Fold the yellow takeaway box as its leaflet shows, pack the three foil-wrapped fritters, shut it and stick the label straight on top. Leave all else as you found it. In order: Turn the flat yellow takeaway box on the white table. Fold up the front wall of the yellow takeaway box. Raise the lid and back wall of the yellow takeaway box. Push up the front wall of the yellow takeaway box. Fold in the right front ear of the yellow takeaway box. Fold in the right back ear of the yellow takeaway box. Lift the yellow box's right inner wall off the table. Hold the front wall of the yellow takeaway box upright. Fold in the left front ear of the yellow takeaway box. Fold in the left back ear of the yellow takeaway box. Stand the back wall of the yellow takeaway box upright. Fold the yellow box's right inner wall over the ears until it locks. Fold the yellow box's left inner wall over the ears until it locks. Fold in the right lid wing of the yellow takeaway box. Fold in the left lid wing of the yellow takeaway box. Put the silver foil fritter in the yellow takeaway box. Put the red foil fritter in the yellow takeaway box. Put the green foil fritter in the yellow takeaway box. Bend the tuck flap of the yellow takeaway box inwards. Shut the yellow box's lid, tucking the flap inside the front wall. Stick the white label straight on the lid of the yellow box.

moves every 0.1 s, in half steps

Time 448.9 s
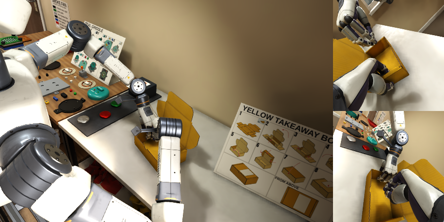C536 R501661432497598520485479597000t513543622i522551626m504551626r488551622l473553609e507651325 L490682460500600500442500582010t514466624i521442625m504441625r487441622l473441609e414587499

Rt525512495i503531504m499512504r499506502l499501500
Rt542525484i506562495m498551506r496532506l495510502
Rt544539470i505583473m500579494r495565497l487536498
Rt524544461i502563468m502580477r496580477l487556486
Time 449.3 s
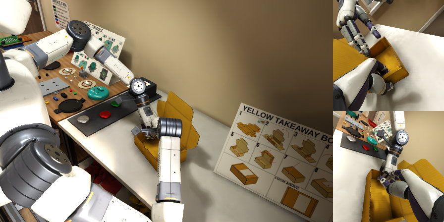C536 R501661432497598520484479597032t561572603i528624615m502614629r483599626l463576611e507651325 L490682460500600500442500582010t514466624i521442625m504441625r487441622l473441609e414587499

Rt502539463m502554470r499556475l492555476
Rt492524478i499510489m501524481r500527482l499534479
Rt496510491m500506494l501512490
Rt497498505i500492508m500474517r501492506
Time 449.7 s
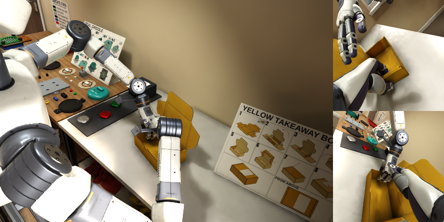C536 R501661432497598520484479597027t558603574i527641600m504649606r482640603l459620589e507651325 L490682460500600500442501582010t514466624i521442625m504441625r487441622l473441609e414587499

Rt495489513i502486513m501419516r503445519l503477514
Rt485482518i503479516m501395476r506405493l512435509
Rt479481514i502482512m501422441r506413452l518420476
Rt482487507i501487507r501454439l513444452
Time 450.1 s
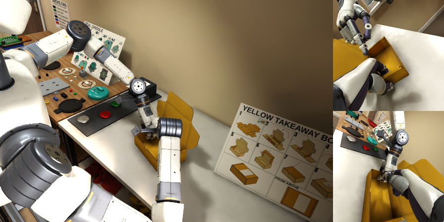C536 R501661432497598520484479597000t540584593i529615620m505540578r488539584l473542585e507651325 L490682460500600500442501582010t514466624i521442625m504441625r487441622l473441609e414587499

Rt489495502r500491461
Rt496497500i500498500m500501493r502500490l503500482
Rt499497501i500499500r501500496l501501495
R482510496502506500500i500501499
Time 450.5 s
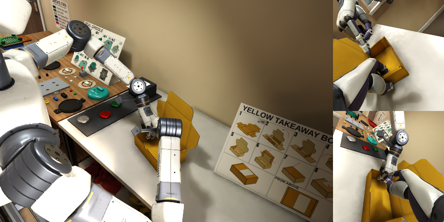C536 R500661432497598520485479597000t533579594i529607624m505540564r490537560l478537555e507651325 L490682460500600500442501582010t514466624i521442625m504441625r487441622l473441609e414587499

R453526490506520501500t500498500i500503498l500501499
R435530490506530501500i500504498
R440520502502534502500
R454510513494536501500
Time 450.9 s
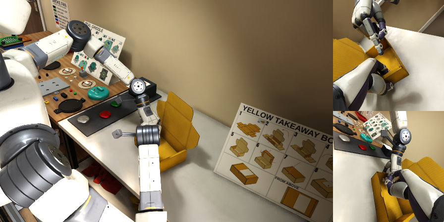C536 R489666432500597523505477597000t533578594i528606624m505540564r490537559l478538554e499659322 L490682459500600500442500582010t514466624i521442625m504442624r487441622l473441609e414588499

R463506519489538502500
R468504518487536501500
R470502518487536501500
R472502519487536501500
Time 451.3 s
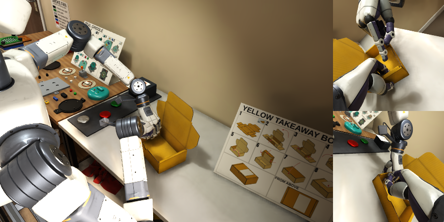C536 R483667435503599514531486594000t533578594i528606624m505540564r490537559l478538554e492665334 L490682459500600500442500582009t514466624i521442625m504442624r487441622l473441609e414587499

R469502520487536503500i501504498
R474510517489532502500e487500554
R479526514492524500500e497496532
R488534508494516501500e498500512
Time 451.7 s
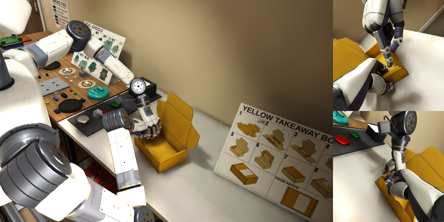C536 R478670438504600507549492587000t533578594i528606624m505540564r490537559l478538554e488666345 L490682460500600500442500582009t514466624i521442625m504442624r487441622l473441609e414587499

R495530503
R500522498
R502524498i501503498
R502528498i500503498
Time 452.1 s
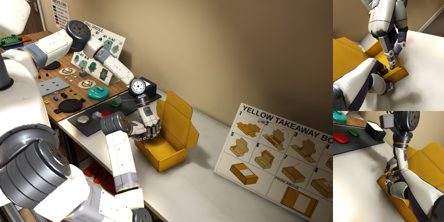C536 R477673438504600509551490585000t533578594i529608623m505540564r490537559l478538554e487667344 L489682460500600500442500582008t514466624i521443625m504443624r487441621l473441609e414588499

R504530499i500503498 Lt502493498i500502499r500501500
R507534497i499502497 Lt503493498m500501499
R509536498
R509536498i498499498 Lm500499501r500501500
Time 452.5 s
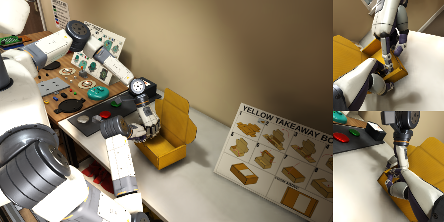C536 R477675438505599511550488586000t533578594i531618617m505540564r490537559l478538554e486667341 L489683460500600500442500582007t514467624i521444624m504444623r487442621l473441609e414588500

R507536495i498497499 Lt502491498
R507534497i497494501
R507530497i496490503 Lr500501500
Ri495488506
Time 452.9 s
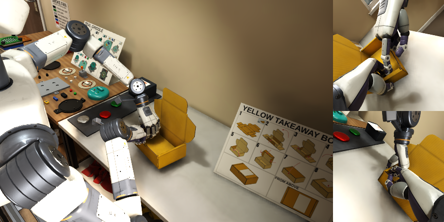C536 R477677437505599512550487585000t533578594i531622613m505540564r490537559l478538554e486668339 L489683460500600500442500582008t513466624i521445624m504443625r487443621l473441609e414588500

Ri495487507
Ri495486508 Lr500501500
Ri495485508
Ri496484508
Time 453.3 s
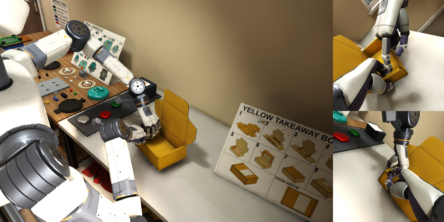C536 R477676437505599513550486585000t533578594i529621615m505540564r490537559l478538554e486668339 L489683460500600500442500582007t513466624i521444624m504443625r487444621l473441609e414588500

Ri496483508 Lr500501500
Ri497482508
Ri497481508
Ri498481508 Li500501500
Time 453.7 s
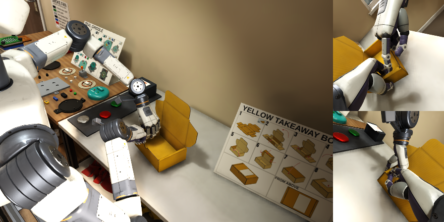C536 R478676437506599513551486585000t533578594i528618617m505540564r490537559l478538554e486668338 L489683460500600500442500582007t513465624i521444624m504443625r487444622l473441609e414588499

Ri498481508 Lt502493498r500502499
Ri499481508
Ri499480507 Li500502499
Ri500478508 Lt502494498
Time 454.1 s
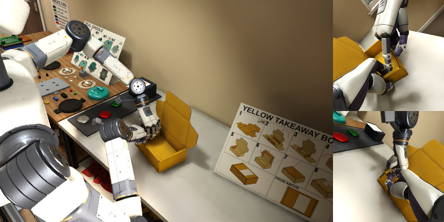C536 R478676437506599513551486585000t533578594i528617618m505540564r490537559l478538554e486668338 L489683460500600500442500582007t513465624i521444624m504443625r487444622l473441609e414588499

Ri500476508 L502506498t501498500i500501500r500501500
L505506497t500501500i500499500m500499500r500499500l500499500
Ri499472508 L505506495t500503500i500496500m500497500r500496500l500497500
Ri499472507 L505504497500500500500t500504499i500494500m500494500r500494500l500494500
